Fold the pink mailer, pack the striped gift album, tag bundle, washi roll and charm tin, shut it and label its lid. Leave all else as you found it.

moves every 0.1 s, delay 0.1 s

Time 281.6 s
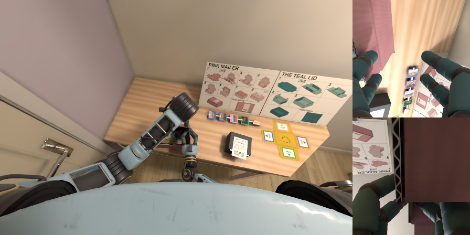C560 R511670324501500600400503501000t518493630i519505631m481506630r481493631e557620233 L501631331502588547504453588057t519521631i519448631m481448631r481521631e444615264 E500560

L499523485488500501500
L499528487482500501500
L499534491476500501500
L500538495472500501500i500496500e512491516
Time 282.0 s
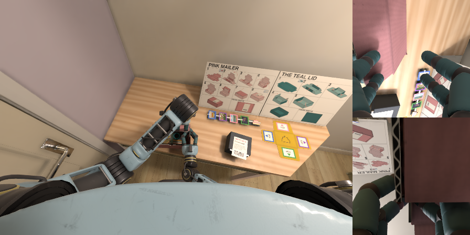C560 R511671323501500600400503501000t519493630i519505631m481506630r481493631e557620234 L501638327502594535505465593054t519521631i519451631m481451631r481521631e444616263 E500560

L500540500469500502500m500496500e513486527
L500538503467500502500e512479536
L500534505468500501500e512475540
L500528505472500501500e511473538
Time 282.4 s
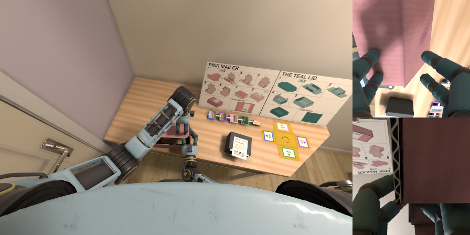C560 R511670323501500600400503501000t519493630i519505631m481506630r481493631e557620234 L501650326499600503505498600055t519521631i519450632m481450631r481521631e448612270 E500560

L499520503481500500500e508479527
Le504488515
hold
hold
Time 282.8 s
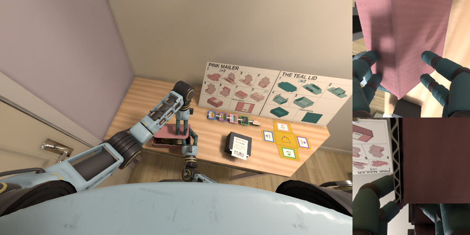C560 R511671323501500600400503501000t519493630i519505631m481506630r481494631e557620233 L500656327499598481505519598056t519521631i519449631m481449631r481521631e451604279 E500560

hold
L500502499501500500500
hold
hold
hold
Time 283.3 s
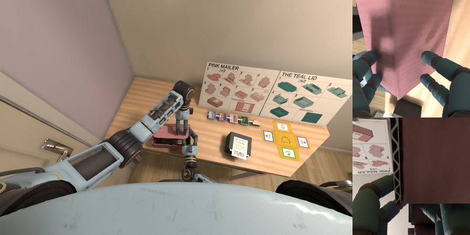C560 R511671323501500600400503501000t519493630i519505631m481506630r481493631e557620233 L501656327499598480505520598056t519521631i519449631m481448631r481521631e451604280 E500560

Rt500517491i500471480m500473481r500528481 L500499500
R500499501t500506497i500489495m500490495r500511495 L501497501
Rt500499500i500501500m500501500r500499500 L501496500e496497505
R500499499t500497500i500503500m500503500r500497500 L501497499e494498505
R500499494t500495500i500505500m500505500r500495500 L500500496
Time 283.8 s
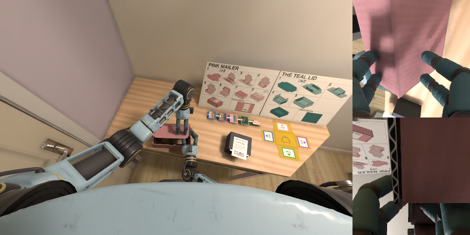C560 R512671323501500600400503501000t519492630i519506631m481507631r481492631e557620233 L501655328499598480505520598057t519521631i519448631m481448631r481521631e452603280 E500560

R500500487t500483500i500520499m500518500r500482500 L500502494
R501501468t500476500i500526499m500526500r500475499 L500504492
R503501450498501501500t500482500i500521499m500521500r500480499 L500504492
R515500451485503502500m500512500r500489500
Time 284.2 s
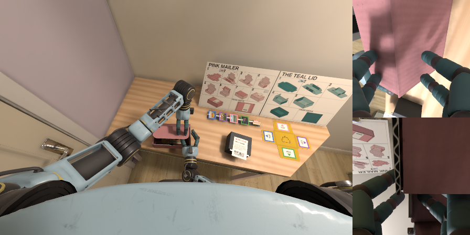C561 R512670320501500600400503501029t519476631i519522631m481521631r481478631e558620231 L501655327499598481505520598058t519521631i519447631m481447631r481521631e450604281 E500560

R527497463470506504500i500504500
R535494484458505504500
R535491498454503504500
R532488508454501504500 L500502499
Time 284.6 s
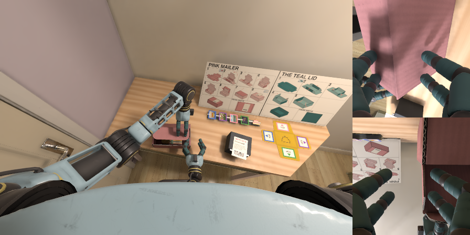C560 R519672308506526596400502506049t519467631i519533631m481533631r481467631e566616216 L501655326499598480505520598058t519521631i519447631m481447631r481521631e450604281 E500560

R524489515454499507500
R515493519451497510500
R506499522447495514500
R498505525441492520500
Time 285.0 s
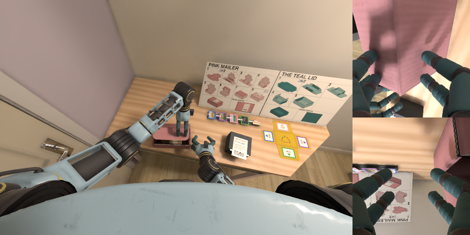C560 R529670312506569572400499509050t519467631i519533631m481533631r481467631e570613212 L501656326499598481505519598058t519521631i519447631m481447631r481521631e450604281 E500560

R491509526440488527500e493516596
R484512523450485536500e488510582
R480514518465487542500
R482514511481492535500
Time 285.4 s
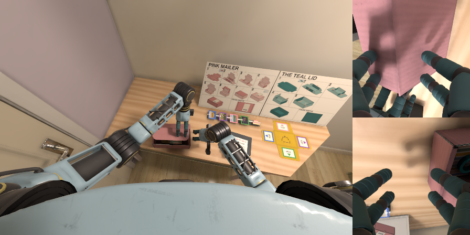C560 R528675318481596521402480505050t519467631i519533631m481533631r481467631e570618237 L501656325499598481505519598059t519521631i519446631m481446631r481521631e449604280 E500560

R487515506491497524500
R493515502497499512500
R497515500
R500515499
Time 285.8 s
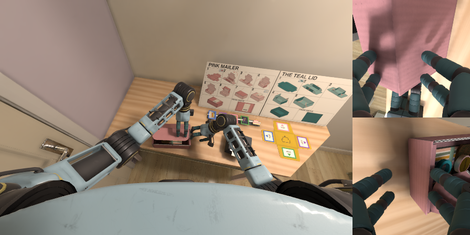C560 R522679321451587503413451505050t519467631i519533631m481533631r481467631e567619245 L501656325499598481505519598059t519521631i519446631m481446631r481521631e449605280 E500560

R502515499
R502512498
hold
Ri500495501m500495501
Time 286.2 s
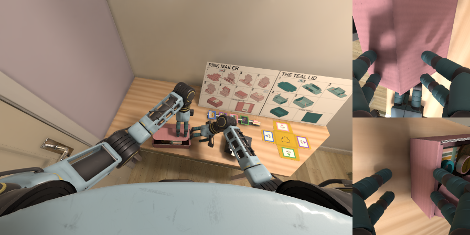C560 R523682321449586503414448504054t519467631i519537631m481537631r481467631e567619247 L501656326499598481505519598058t519521631i519446631m481446631r481521631e449605280 E500560

Ri500493501m500493501
Ri500491501m500491501
Ri500490501m500490500
Ri500489501m500489500 L499501501
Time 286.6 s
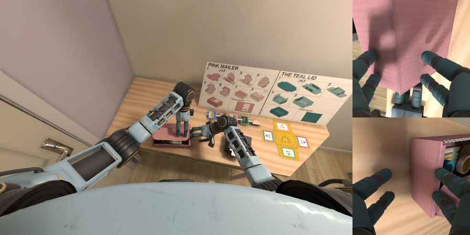C560 R523682322448585504415447504055t519467631i519539631m481538631r481467631e567619247 L501656326499598481505519598059t519521631i519446631m481446631r481521631e449604281 E500560

Ri500488500m500488500 L500504503503499500500
Ri500487500m500488500 L500507505507498499500
Ri500486499m500487499 L500509506510498499500
Ri500486499m500486499 L500511506512499499500
Ri500485499 L500514504510499500500
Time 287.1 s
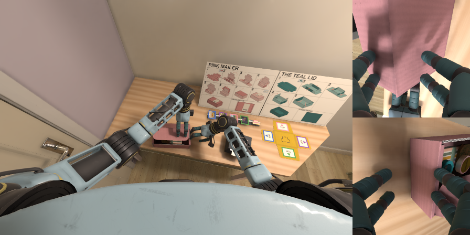C560 R523682322447585503415447504054t519467631i519537631m481537631r481467631e567619247 L501657327499599485504515599060t519521631i519445631m481445631r481521631e449605280 E500560

Ri500485499m500486499 L500518503508499500500
Ri500485499m500486499 L500521502
Ri500484499m500485499 L500523501505500500500
L500522499508500500500
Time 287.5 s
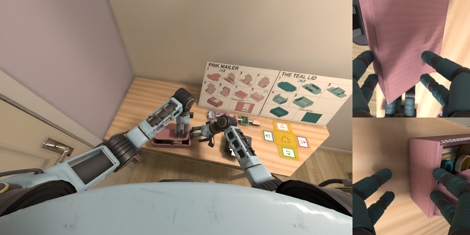C560 R523682322447585504415447504052t519467631i519536631m481536631r481467631e567619247 L501661328500600494504506600061t519521631i519444631m481444630r481521631e447607278 E500560

Ri500484499m500485498 L500520498511500499500
Ri500484499m500485498 L499518496514500499500
L499517494516499499500
Ri500483499m500485498 L499517493517500499500
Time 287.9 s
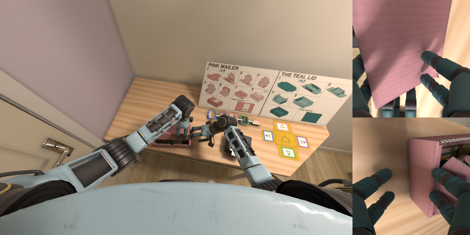C560 R523681322447585504415447504051t519467631i519535631m481535631r481467631e567619248 L501667327500600502504498600062t519521631i519442630m481443630r481521631e445610275 E500560

Ri500483499m500485498 L500516493516500499500
Ri500483498m500484498 L500512496512500499500
hold
Ri500483498 L500504501
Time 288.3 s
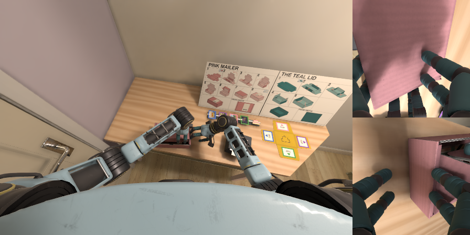C560 R523681322447585504415447504051t519467631i519534631m481534631r481467631e567619248 L501671325501598517504482598063t519521631i519442630m481442630r481521631e440614269 E500560

Ri500482498
hold
hold
L500508496498500500500
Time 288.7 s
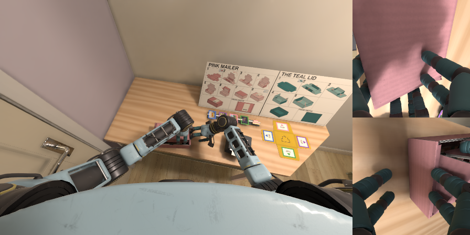C560 R523681322447585504415447504050t519467631i519534631m481533631r481467631e567619248 L501672325501598520504480598063t519521631i519442630m481442630r481521631e440614268 E500560

Ri500482497 L499513490495500501500
Rm500484497 L499514486492500501500
L499514484489500501500
L499515484486500501500t500495499i500503501m500503501r500495499
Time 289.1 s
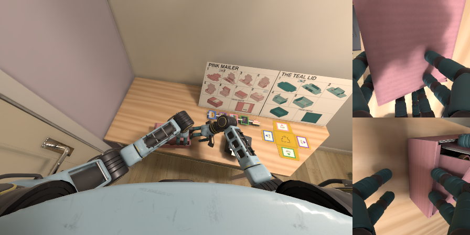C560 R523681322447585504415447504050t519467631i519533631m481533631r481467631e567619248 L501673322501599517504483599067t519526632i519443631m481443630r481527632e440614268 E500560

L499514486485500500500t500491498i500503500m500503500r500491498
Rm500485498 L500511489487500500500t500495499i500502500m500502500
L500509491489500500500t500499500r500495499
L500508493t500499500r500499500
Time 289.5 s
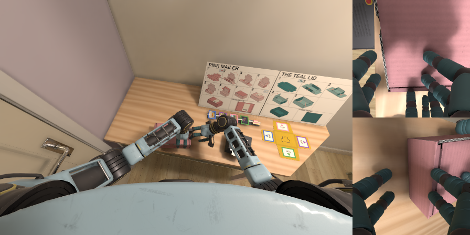C560 R522681322447585504415447504050t519467631i519533631m481533631r481467631e567619247 L501676318500600504504496600060t519523631i519447631m481447631r481521631e442614268 E500560

Lt500497500r500502501
Ri500482497
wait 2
R501501501500500500500 L501501501500500500500
hold
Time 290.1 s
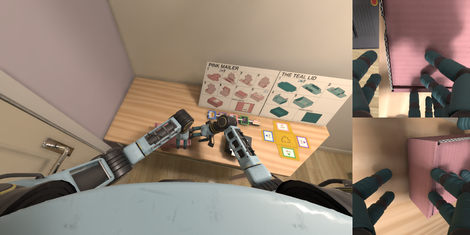C560 R523681322447585504415447504050t519467631i519533631m481533631r481467631e567619247 L501676317500600501504499600062t519525631i519447631m481447631r481521631e443614269 E500560

R501501501 Lr500499500
Ri500485498m500489499 Lt500499500
Ri500488498m500491499
Rt500502501m500491499r500503500 L500500499t500498500i500502500m500503500r500498500
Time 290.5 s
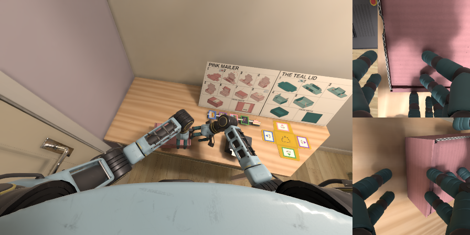C560 R522680322445584504416445504044t519467631i519528631m481527631r481467631e567619247 L501676317500600501504499600058t519521631i519447631m481447631r481520631e443614268 E500560

R502502499499500496500t500510501i500497500m500498500r500505500 L499497497499500500500t500495500i500505500m500506500r500496500
R502500498498499493500t500505500i500500501m500501500r500505500 L498492495498499500500r500495500
R503495498498498492500t500506500i500501500r500505500 L492480499498498500500t500495500i500505500m500506500r500496500
R504489498500499493500t500503500r500506500 L483467507499497500500t500495500i500505500m500506500r500496500
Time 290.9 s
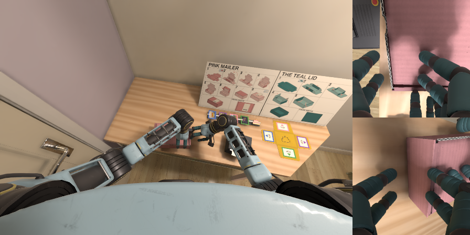C560 R522680321448585503415448504040t519474631i519530632m481529631r481471631e567619247 L501675316500600500504500600050t519517631i519451631m481452631r481517631e442614268 E500560

R515483487512506491500t500501500i500497500m500498500r500502500 L465463515499494500500t500495500i500505500m500506500r500496500
R529478471530515486500t500507498i500488497m500488497r500511497e518492415 L447467520500491500500t500495500i500505500m500506500r500496500
R541478456539528487500t500501500i500499500m500499500r500502500 L433475521500488500500i500505500m500505500r500496500
R548479448540539494500t500503499i500496499m500496499r500505499 L426479520500487500500i500505500m500505500r500497500
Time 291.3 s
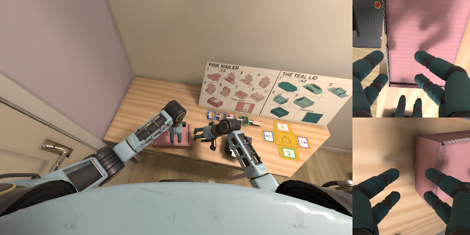C561 R528676317459589519410457504029t519478630i519524630m481524630r481478630e570618237 L490665319500600499497501600039t519511631i519456631m481458631r481512631e435614267 E500560

R552485447534549506500t500498501i500500501m500500501r500498501 L439485516500490500500i500505500m500505500
R555494447528556518500 L461491511500494501500i500505500m500505500
R557502448523560526500 L482496506500497501500i500505500m500505500e494499498
R560506447521562530500 Li500505500m500505500
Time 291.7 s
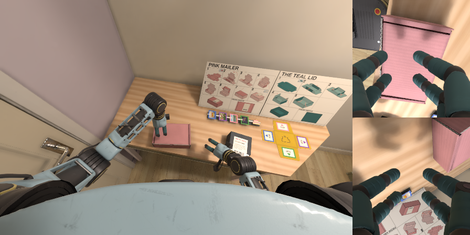C560 R543672304475572565422445531029t519478631i519523631m481523631r481478631e568607201 L473660326501600499487501599032t519510631i519462631m481464631r481510631e424613268 E500560

R561507446520563532500 Li500505500m500505500
R560508445520563533500 Li500505500m500505500
R555512451519559531500 Li500505500m500505500
R549517461517553528500 Li500505500m500505500
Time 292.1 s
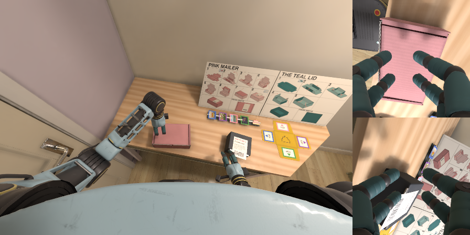C560 R562673289504552585475418551029t519477631i519523631m481523631r481477631e560595186 L472660326500600499486501599027t519510631i519467631m481469631r481510631e424613268 E500560

R536517474513539520500 Li500505500m500505500
R522513485508524512500 Li500505500m500505500
Li500505500m500505500
Li500505500m500505500
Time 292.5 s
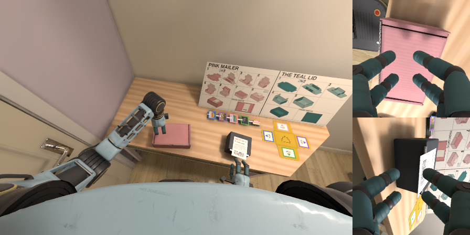C560 R573678281528544585513410542029t519477631i519523631m481523631r481477631e556595185 L472660326500600499486501599022t519510631i519472631m481475631r481510631e424613267 E500560

Li500505500m500505500
Li500505500m500505500
Li500505500m500505500
Li500505500m500505500
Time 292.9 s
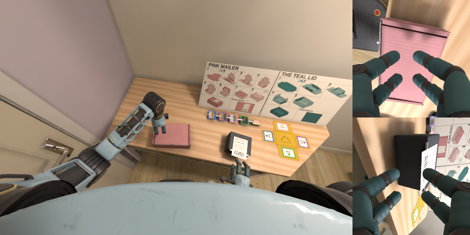C560 R574678281530544585515410541029t519477631i519523631m481523631r481477631e555595185 L472660326500600499486501599016t519510631i519478631m481480631r481510631e424613268 E500560

Li500505500m500505500
Li500505500m500505500
Li500505500m500505500
Li500505500m500505500
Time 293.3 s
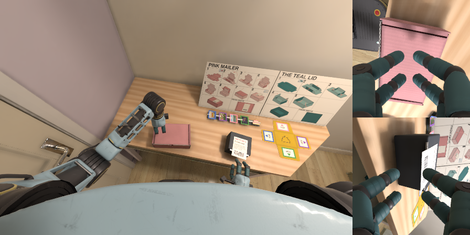C560 R574678281530544585515410541029t519477631i519523631m481523631r481477631e555595185 L472660326500600499486501599010t519510631i519484631m481486631r481510631e424613267 E500560

R501499502t500506500i500495500m500495500r500505500 Li500505500m500504500
R503499509501500499500 Li500501500m500501500
R506498518t500506500i500495500r500505500 Lt500494498i500507497m500507497r500492497
R509499527501501499500t500506500i500495500m500495500r500505500 Lt500499500i500503500m500501500r500499500
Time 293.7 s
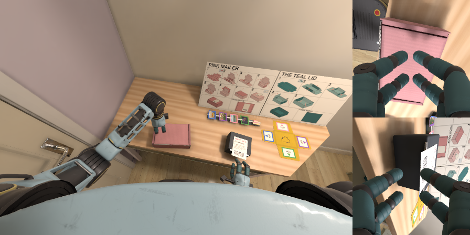C560 R574678282530543585515410541021t519482631i519519631m481519631r481481631e555596186 L472660326500600499486501599006t519510631i519488631m481490631r481510631e424613268 E500560

R510499529t500506500i500495500m500495500r500505500 Lt500501500
R507499522t500506500i500495500r500505500 Lr500503501
R504499513t500506500i500495500m500495500r500505500 Lr500502501
Rt500506500i500495500m500495500r500505500
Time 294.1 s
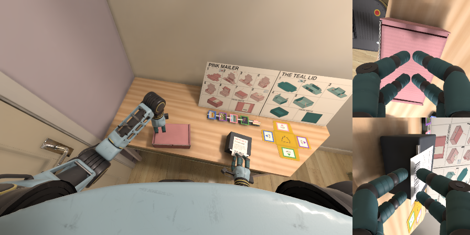C560 R577678290531543585514410540009t519489631i519514631m481514631r481486631e553600189 L472660326500600499486501599003t519509631i519491631m481491631r481509631e424613267 E500560

Rt500506500i500495500m500495500r500505500 L500500499
Ri500495500m500495500r500505500
Ri500495500m500495500r500505500
Rt500501499i500500499m500497500r500505500
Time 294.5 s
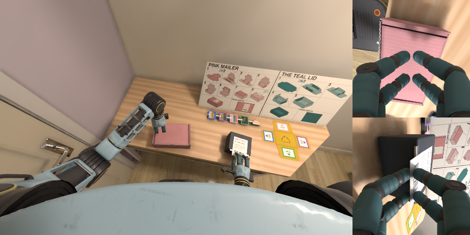C560 R577678291531543585514410540000t519494632i519510632m481509631r481492631e553601190 L472660326500600499486501599003t519510631i519491631m481491631r481510631e424613268 E500560

Rt500505498i500495498m500496498r500504498
Rt500509496i500490495m500492495r500508495
Rt500510495i500486493m500488493r500511493
Rm500487494r500510495
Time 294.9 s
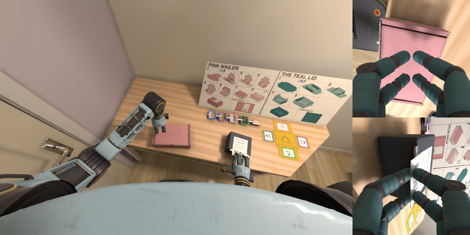C560 R577678291531543585514410540000t519496631i519509631m481509631r481495630e553601190 L472660326500600499486501599003t519510631i519491631m481491631r481510631e424613268 E500560

Rr500508496
Ri500487494
hold
R500500499e511500500
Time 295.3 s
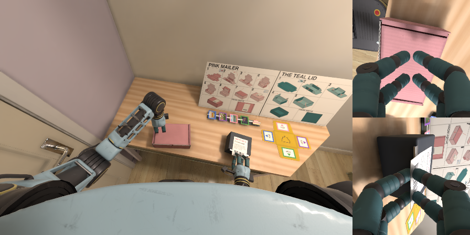C560 R577678291531543585514410540000t519496631i519508631m481508630r481495630e553601190 L472660326500600499486501599003t519510631i519491631m481491631r481510631e424613267 E500560

Re524499500
Re539498501
Re550496505
Re558495511
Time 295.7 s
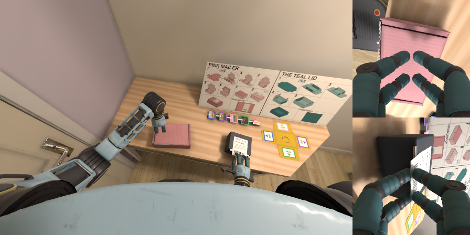C560 R577677291531542585514409540000t519496631i519508631m481508630r481495630e558600190 L472660326500600499486501599003t519510631i519491631m481491631r481510631e424613268 E500560

Re564494519
Re566494527
R499501499500499500500e566494535
Re562494542
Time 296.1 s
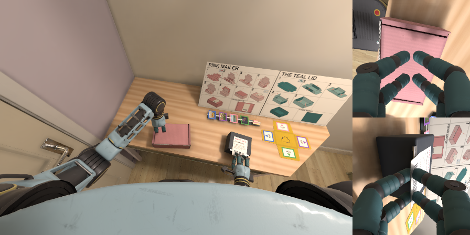C560 R577677291532542585514409540000t519496631i519508631m481508630r481495630e576599194 L472660326500600499486501599003t519510631i519491631m481491631r481510631e424613268 E500560

Re555493546
R500498498e540493537 L498500500
R500496497e525493523 L497501502
R499492496 L496502503
